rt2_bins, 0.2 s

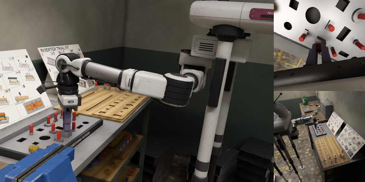R 552 425 922, 0 1 -100, 79 -62 -1, 11. Camera -30 1107 1294, 42 -87 -25, -89 -45 9

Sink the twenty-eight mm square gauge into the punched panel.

0 128 128 124 128 128 128 255
